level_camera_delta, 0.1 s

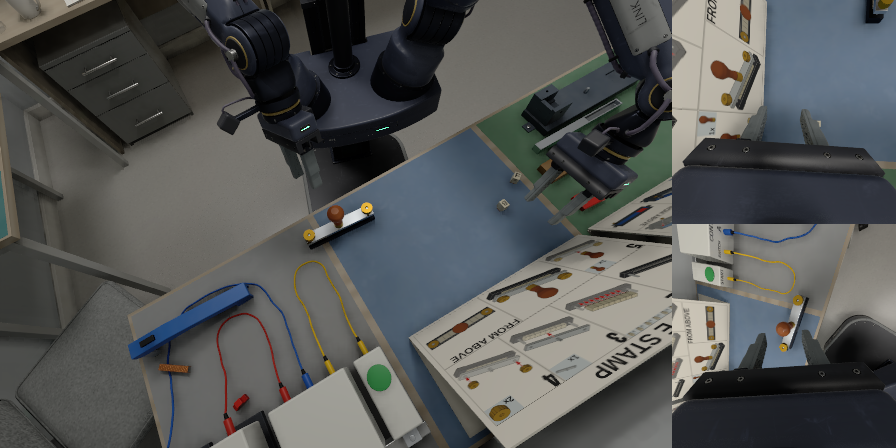R -115 509 312, 14 89 -42, -67 40 63, 50. L 310 573 256, -41 85 -34, -43 15 89, 48. Camera 705, -11 92 38, 99 12 0

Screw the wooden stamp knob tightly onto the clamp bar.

R482470512480506490500 L500500500
